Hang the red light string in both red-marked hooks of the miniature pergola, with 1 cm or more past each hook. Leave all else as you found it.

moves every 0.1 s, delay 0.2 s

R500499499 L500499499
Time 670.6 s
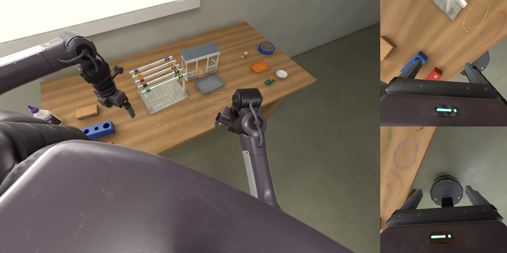C561 R544645323500600500590500455110e553619237 L428640347500600500589500455110e385554291

hold
L501501498501501499500
R501500498 L501505497502502498500
L501509496502503496500
L502512495503504495500
R500499499 L504515495505504494500e496512482
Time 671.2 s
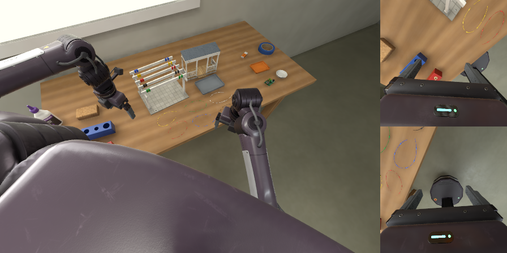C561 R544645323500600500590500455110e553619237 L429642346503600501588498453110e384556288

L505517494506505493500e496518476
L507519494508506492500e498521473
L510521493509506492500e499521470
L513522493510506492500e501523468
L517522493512506492500e505527465
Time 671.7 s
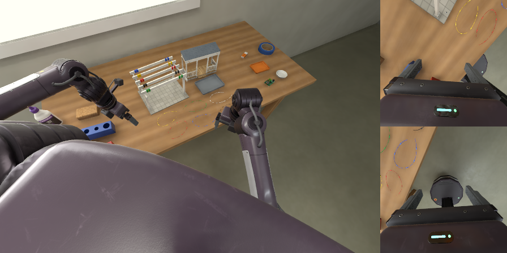C561 R544645323500600500590500455110e553619237 L432653344518598513582492443110e382565274

L520521493513505492500e508528462
L523519493514504493500e513529461
L526518494515503494500e517530461
L529515494514501496500e522531462
L531512495514500497500e526530463
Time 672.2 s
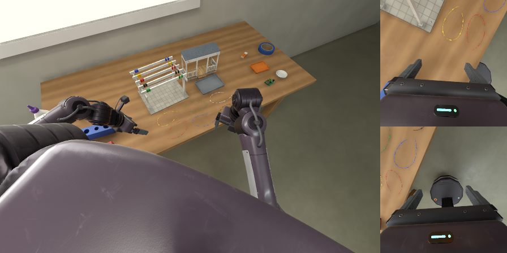C561 R544645323500600500590500455110e553619238 L442664341532590531576496435110e386578258

L533509496514499498500e530528465
L533506496512498499500e533526468
L533503496510498499500e536524471
L532502496509497500500e537522474
L531499497508497501500e536519478
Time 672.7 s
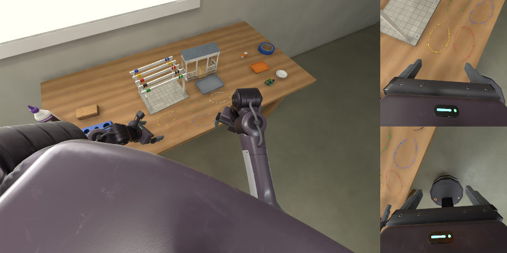C561 R544645323500600500590500455110e553618238 L461670339535577553577509437110e405596235

L530496497506497501500e536516481
L528495498504497501500e535513484
L525495497503497501500e532510487
L522495497503497500500e528507490
L518495498502497500500e524506492
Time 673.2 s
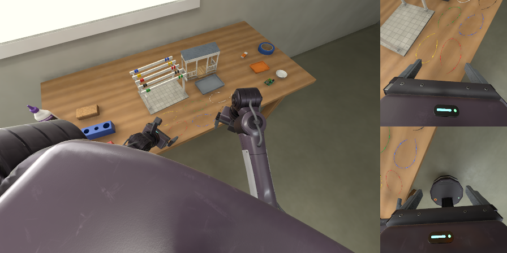C561 R544645324500600500590500455110e553618238 L476669338531572562580516442110e420603226

L515495498e520505495
L511495498e515503497
L507497498500499500500
hold
hold
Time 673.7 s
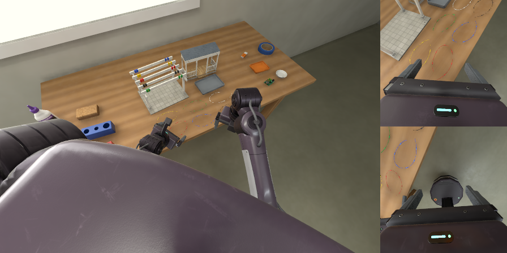C561 R543645324500600500590500455110e553618238 L484667338528571565582517446110e433606222

hold
hold
hold
L501499498
hold
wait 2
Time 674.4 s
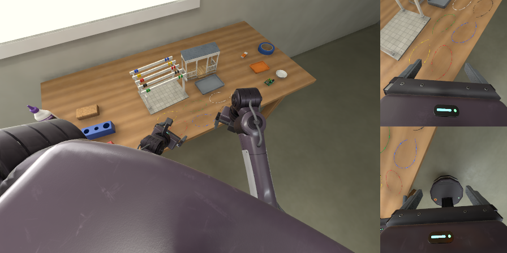C561 R544645324500600500590500455110e553618238 L485667337528571565582517446110e433606221

L499501501497500501500
L497503504493499503472
L495507509486498505500
L493511513478496508460
L490513516472495510460
L489514517469495511460
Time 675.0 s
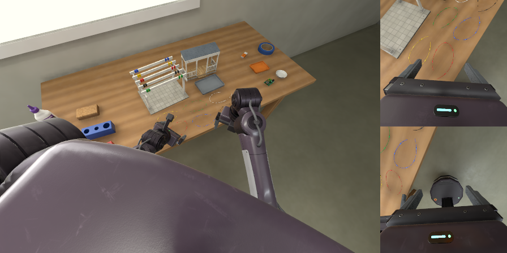C561 R544645324500600500590500455110e553618238 L483669341522582553583513445100e437613232

L490512516471495510460
L492508513475496509461
L495504507482497506500
L496501503490498504500
L498500500496499502500
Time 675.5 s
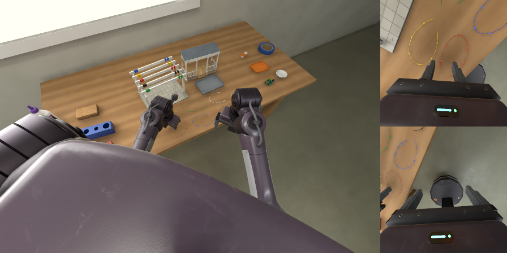C561 R543645323500600500590500455110e553618237 L478676349503600509586502448035e452622256

hold
hold
hold
hold
hold
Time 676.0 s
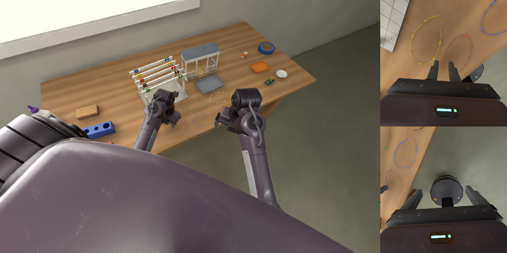C561 R543645323500600500590500455110e553618238 L477677350500600500587500450025e454622262

L500500499500500500494
L500502498
L499504498
L499504497
L499504497
L500504497
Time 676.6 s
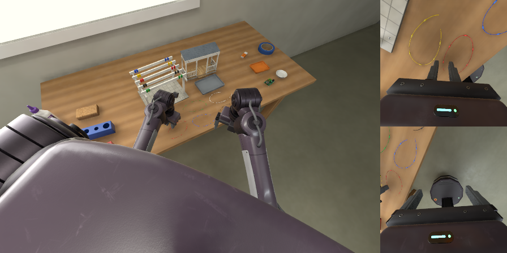C561 R543645323500600500590500455110e553618238 L476678350500600500587500450019e454622262

L499504497
L499504497
L499504498500501500500
L499503498
L499503498
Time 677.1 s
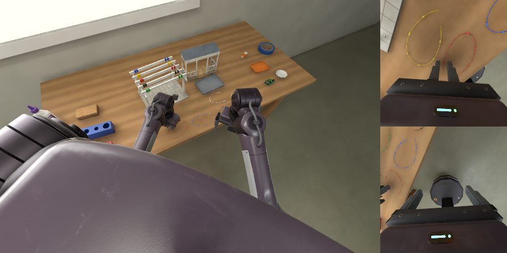C561 R543645323500600500590500455110e553618238 L476681349500600500586500449019e453622261

L500504497
L500504497
L500503498
L500503499
L500503499
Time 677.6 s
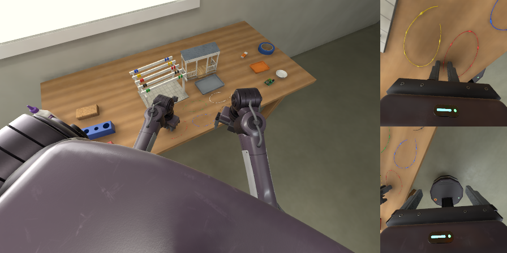C561 R543645323500600500590500455110e553618238 L475683348500600500586500449018e453622261

L500499499
hold
hold
hold
hold
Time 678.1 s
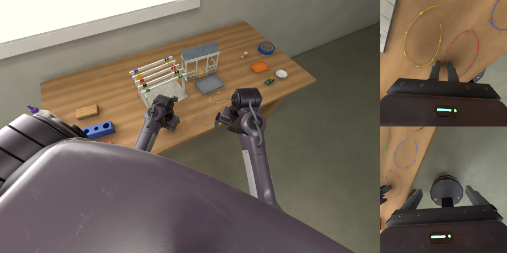C561 R543645323500600500590500455110e553618238 L475683348500600500586500449018e453622261

hold
L501500499
L501500499501500500482
hold
hold
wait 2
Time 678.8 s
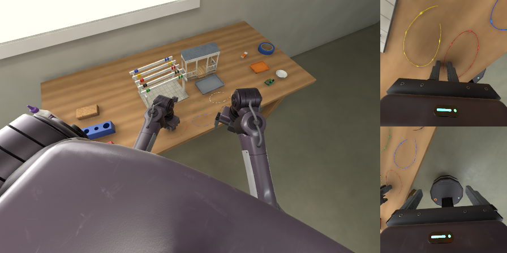C561 R543645323500600500590500455110e553618238 L476684348500600500586500449010e453622261

hold
L500500499500499500500
L500500499500494500500
L501499498500487500500
L503499497500474500500
L505499497500462500500
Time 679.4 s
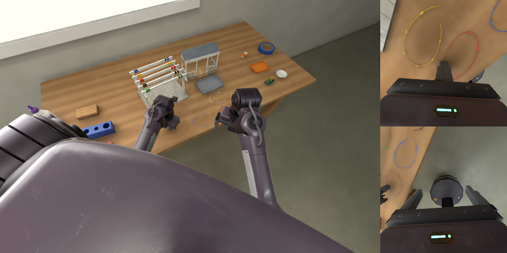C561 R543645323500600500590500455110e553618238 L476683348500600500589500455000e453622260

L506499498500455500500
L506499499501451500500
L506499500501450500500
L506499501500450500500
L505499502500450500500
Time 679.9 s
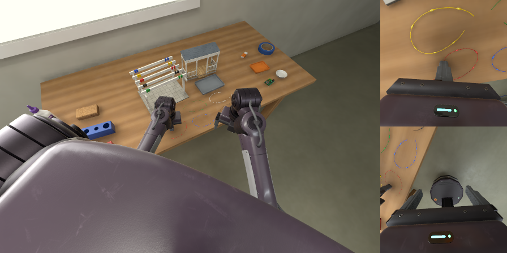C561 R543645323500600500590500455110e553618238 L478683347500600500597500524000e453622260

L504499503500450500500
L503499503500450500500
L503499503500450500500
L502499504500450500500
L500500504500450500500
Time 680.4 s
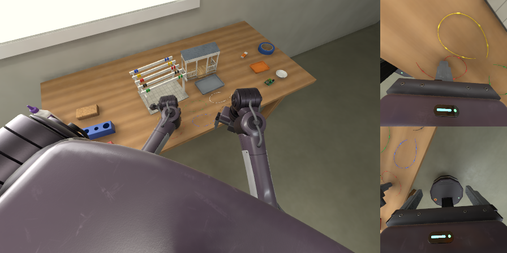C561 R543645323500600500590500455110e553618238 L480683349500600500525500597000e456622267

L499499503500451500500
L499499503500454500500
L499499502500459500500
L499499501500466500500e508498507
L498499500500475500500
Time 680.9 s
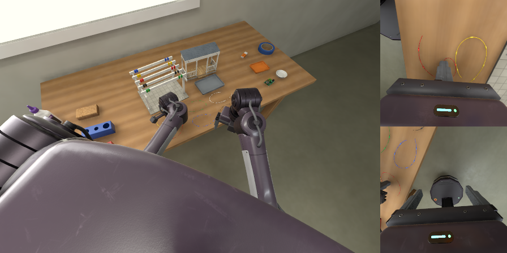C561 R543645323500600500590500455110e553618237 L480683352500600500443500582000e460622272

L498499500500484500516e500500502
L500499499500492501500
L500499499
L500499499501500500500
hold
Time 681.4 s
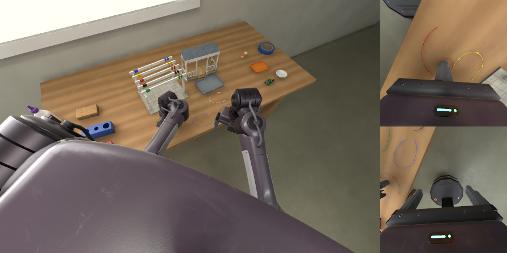C561 R543645323500600500590500455110e553618237 L480683352500600500414500551005e462621274

hold
L500498499
L500495499500501500500
L499491497500504500503
L498489490500512500500
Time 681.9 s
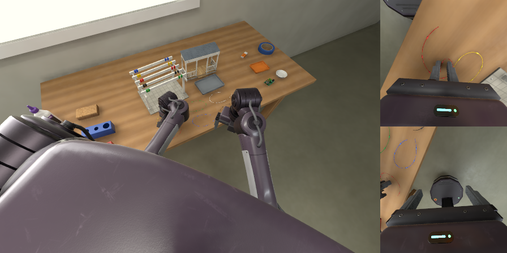C561 R543645323500600500590500455110e553618237 L480683352500600501414500551016e461621274

L498489482500521500505
L496493476500530500500
L495496472500536500500
L496498471500537500500
L496498474500535500503
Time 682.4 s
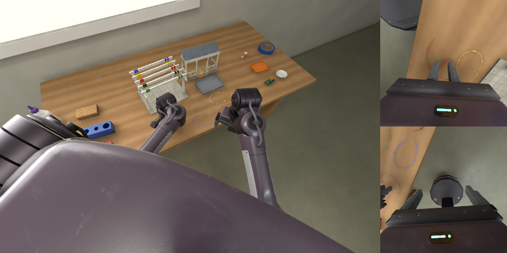C561 R543645323500600500590500455110e553618237 L478679344500600501440500580021e449622265

L497498481500526500500
L499499487500516500500
L500500493500507500500
hold
hold
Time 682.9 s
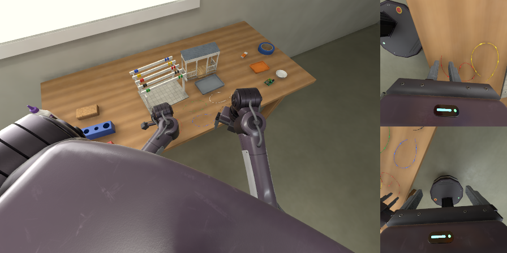C561 R543645323500600500590500455110e553618238 L476678334500600501485499599024e445621255

L502502498500497500497
L505505496500494500500
L507509495500491500500
L507511495500490500500
L505509497500493500500
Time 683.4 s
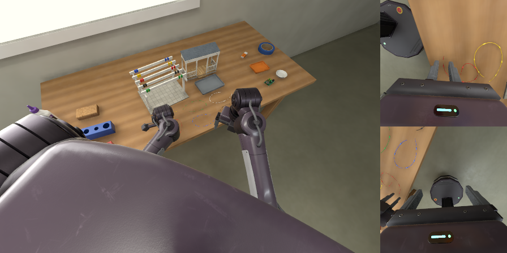C561 R543645323500600500590500455110e553618238 L478680333500600500479500598024e447622254

L502506498
L501502498500499500495
L500501499500500500479
hold
hold
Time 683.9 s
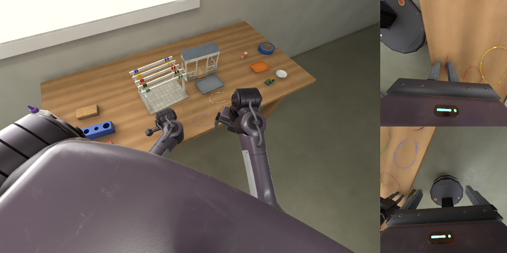C561 R543645323500600500590500455110e553618238 L479684332500600500471500596013e450622254

hold
L500501499500501500500
L500500500500506500500
L499499501501513500500
L499499503501525500500
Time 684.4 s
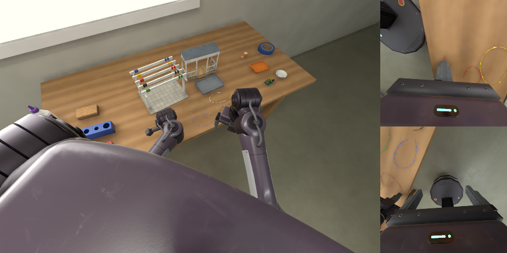C561 R543645323500600500590500455110e553618238 L479683332500600500473500596000e450622254

L500499503500536500500
L500499504500543500500
L501499504501547500500
L502499504501548500500
L503499503500548500500
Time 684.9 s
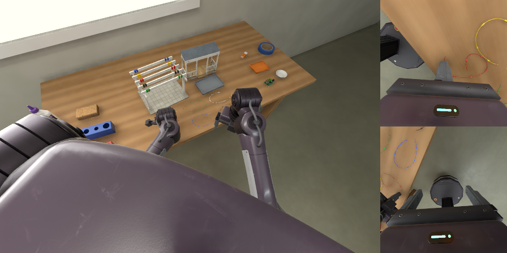C561 R543645323500600500590500455110e553618238 L479683334500600500534500594000e449621252

L504499503500548500500
L505499502500548500500
L504499501500548500500
L504500500500548500500
L505500499501547500500
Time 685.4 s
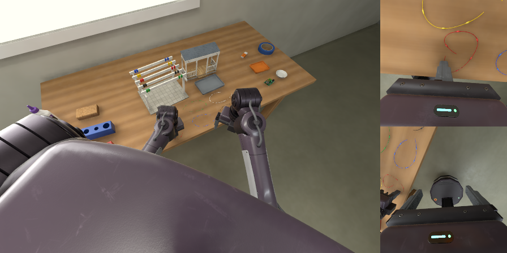C561 R543645323500600500590500455110e553618238 L481683336500600500593500536000e449621252

L505499499501547500500
L505499498500546500500
L504499497500544500500
L503499497500539500500
L502499497500533500500
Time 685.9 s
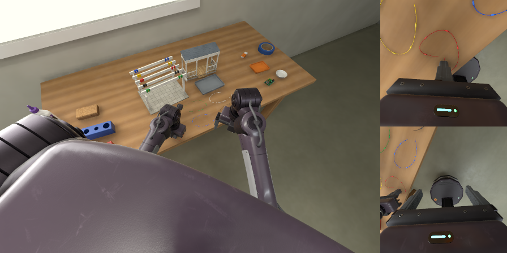C561 R543645323500600500590500455110e553618238 L483683336500600500585500448000e449621252

L502500497500524500500
L502500497500516500516
L501499498500508500500
L500499499
hold
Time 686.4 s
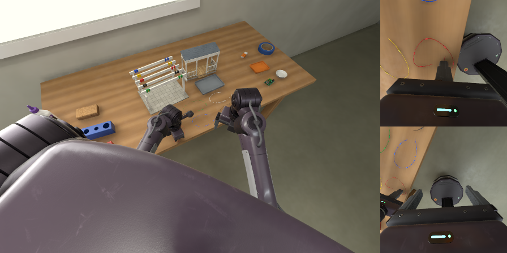C561 R543645323500600500590500455110e553618238 L484683335500600500542500409000e449621253

hold
L501495499500499500500
L503490498500496500506
L508487495500488500500
L513486493500481500500
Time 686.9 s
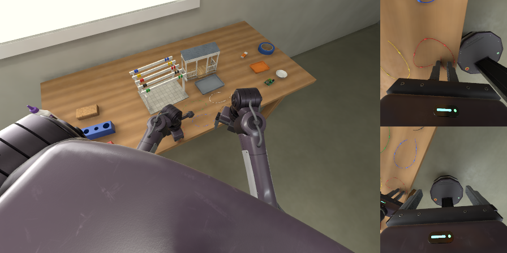C561 R543645323500600500590500455110e553618238 L485682335500600500543500410022e450621252

L513489493500481500500
L510494495501485500500
L505498496500492500500
L501499498500498500503
L501499499500500500500
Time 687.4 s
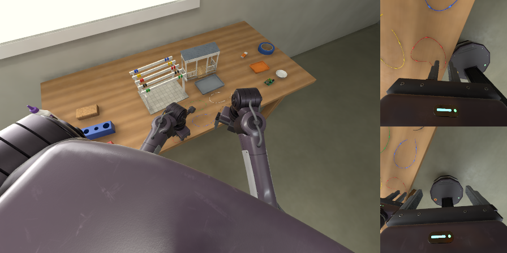C561 R543645323500600500590500455110e553618238 L490677332500600501567500426022e449621252

hold
hold
L500499499500500500503
hold
hold
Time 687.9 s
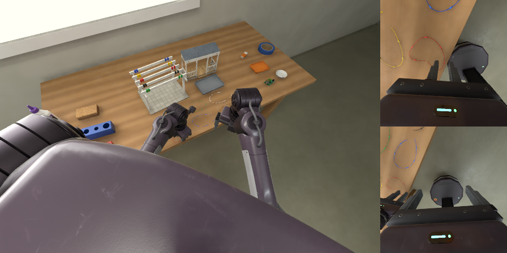C561 R543645323500600500590500455110e553618238 L490677332500600500568500427025e449621252

L498501498500505500500
L496504496500512500495
L494507494500519500500
L492508493501524500500
L492509493501524500500
L493509494500520500500
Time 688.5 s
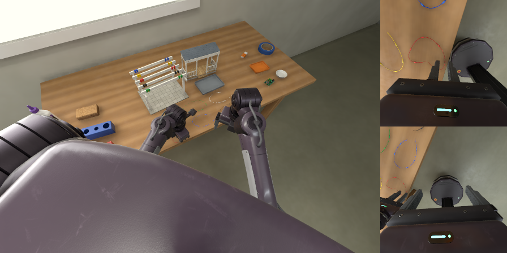C561 R543645323500600500590500455110e553618238 L488679331500600500550500413020e448621250

L496508496500512500500
L498506497500505500497
L499502499500501501497
L500501499
L500501499500500500500
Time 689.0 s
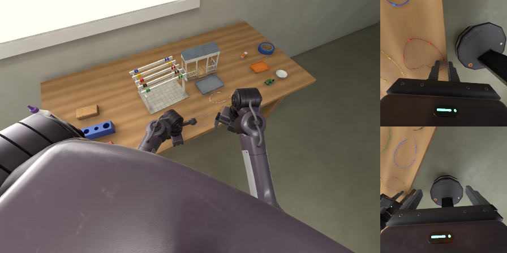C561 R543645323500600500590500455110e553618238 L486683329501600500526500403020e447621249

hold
L500501500501500500483
hold
hold
hold
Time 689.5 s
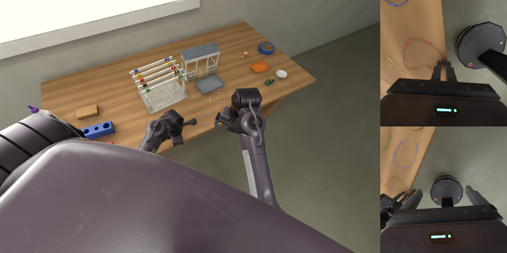C561 R543645324500600500590500455110e553618238 L486683329500600500526500403005e447621249

Le501501505
hold
Le502501508
hold
Le501501510
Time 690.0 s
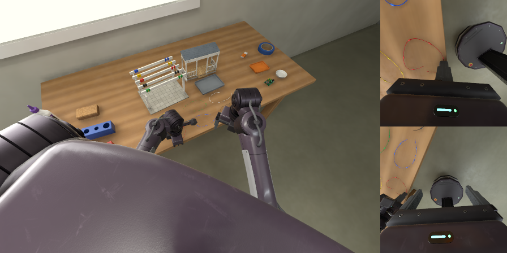C561 R543645324500600500590500455110e553618238 L486683329500600500526500403000e448621251

L500499500
L499494500502499499500
L499486501504496498500
L500475502507491495500
L500466504511484492500
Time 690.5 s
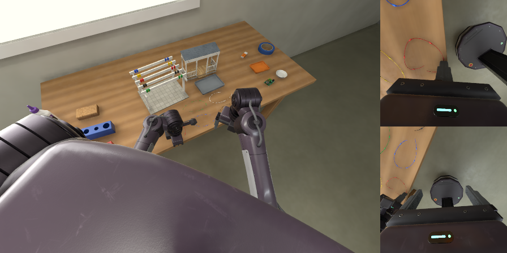C561 R543645323500600500590500455110e553618238 L486683329501600501526501404000e448621252

L497460507513476489500
L495458511514469486500
L493459514513465484500e476490482
L492460516512464482500e479491485
L490462518509463480500e498493483
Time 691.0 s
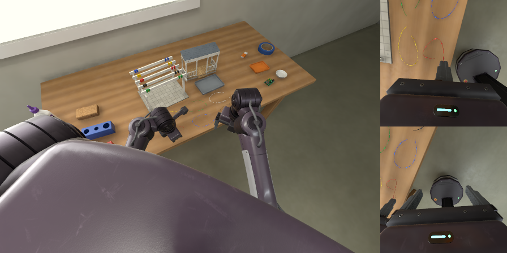C561 R543645323500600500590500455110e553618238 L484662334514595528567511427000e441617238

L488463519507463479500e516496483
L488463519506463479500e525497487
L486465519505464479500e516499495
L484466519504464478500e504500501
L480469518504464478500e498501503
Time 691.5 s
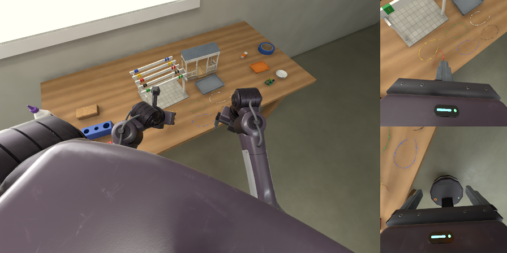C561 R543645323500600500590500455110e553618238 L478641345519582553598483490000e448614230

L476475516503463478500e495502504
L473482514501463478500e496503506
L469488511500464478500e500503508
L466492510499464478500e502505510
L465493510499465478500e502506514
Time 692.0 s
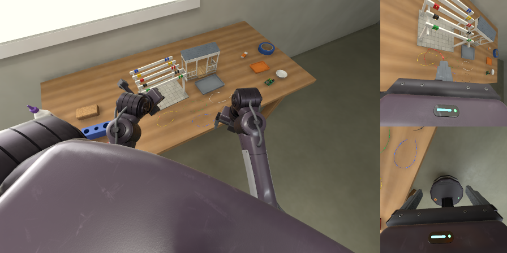C561 R543645324500600500590500455110e553618238 L465628354509573567567445551000e450615232

L466494511500467479500e499508518
L469496516500470482500e491509524
L474497522500474486500e480509531
L479498528501479491500
L482499531501483494500
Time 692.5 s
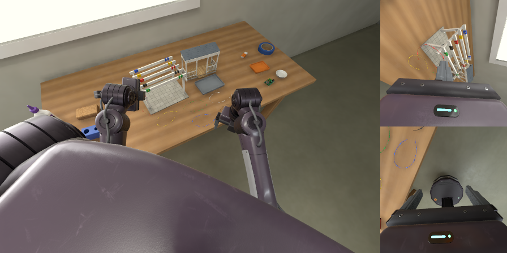C561 R543645323500600500590500455110e553618238 L448625361496573568506433574000e451619240

L483498533501485495500
L485498533501486496500
L488498529501487497500
L490498523501490498500
L493498514501494498500
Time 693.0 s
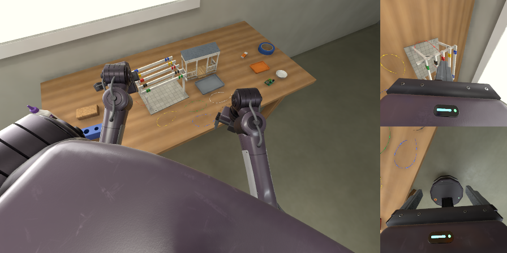C561 R544645323500600500590500455110e553618238 L438625379483574565472433569000e436620262

L497498506501496499500
hold
L500499498500500500500
hold
hold
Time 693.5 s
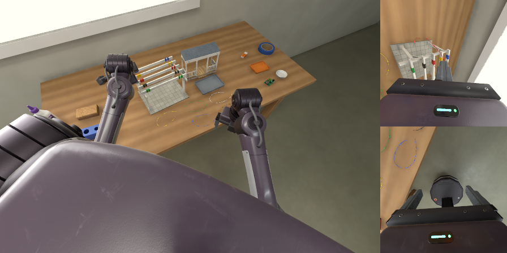C561 R544645323500600500590500455110e553618237 L435624387477574563462433564000e431618271

hold
hold
L501499499
hold
hold
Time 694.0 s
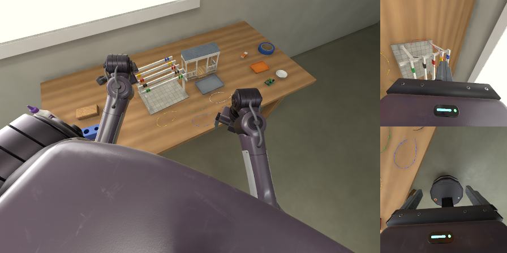C561 R544645323500600500590500455110e553618237 L435625387478574563462434564000e432619271

L501499498
hold
hold
hold
hold
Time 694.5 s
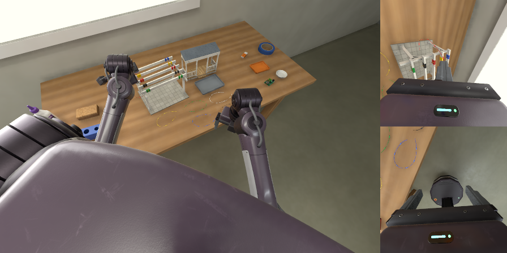C561 R544645323500600500590500455110e553618237 L435625387478574563462434564000e431619271

hold
hold
hold
hold
hold
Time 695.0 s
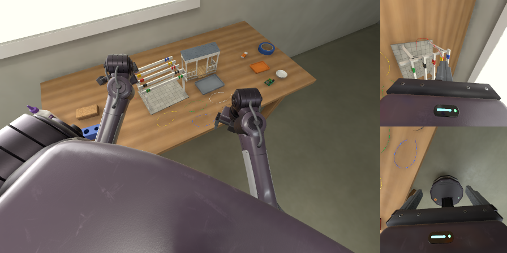C561 R544645323500600500590500455110e553618237 L435625387478574563462434564000e431619271

hold
hold
hold
hold
hold
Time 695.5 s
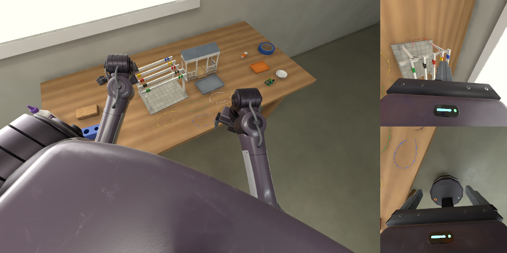C561 R544645323500600500590500455110e553618237 L435625387478574563462434564000e431619271

hold
hold
hold
hold
hold
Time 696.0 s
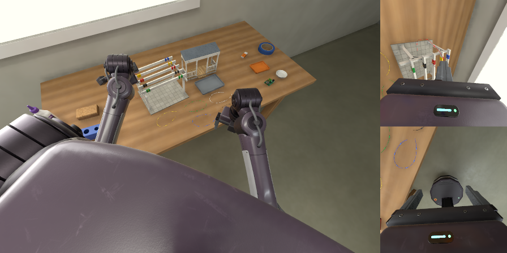C561 R544645323500600500590500455110e553618237 L435625387478574563462434564000e432619271

hold
hold
hold
hold
hold
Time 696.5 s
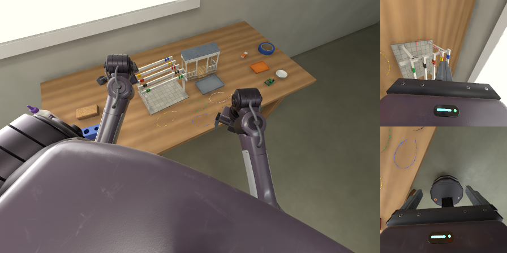C561 R544645323500600500590500455110e553618237 L435625387478574563462434564000e432619271

hold
hold
hold
hold
hold
